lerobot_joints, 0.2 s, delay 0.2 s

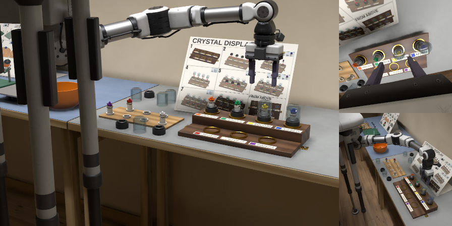R joints 41 100 88 59 83 96 97, 452 -623 979, 1 -2 -100, -30 -95 2, 64. Torso joints 614. Base. Camera -1150 -721 1355, 93 24 -29, 25 -97 0
{"j1.pos": 41.4, "j2.pos": 99.7, "j3.pos": 87.9, "j4.pos": 58.7, "j5.pos": 83.4, "j6.pos": 95.8, "j7.pos": 96.7, "grip.pos": 58, "t1.pos": 613.9, "forward.pos": 0.0, "left.pos": 0.0, "turn_left.pos": 0.0}

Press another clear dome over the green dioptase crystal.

{"j1.pos": 31.2, "j2.pos": 104.6, "j3.pos": 83.8, "j4.pos": 66.3, "j5.pos": 80.6, "j6.pos": 99.6, "j7.pos": 102.6, "grip.pos": 58, "t1.pos": 613.8, "forward.pos": 0.0, "left.pos": -0.1, "turn_left.pos": 0.0}
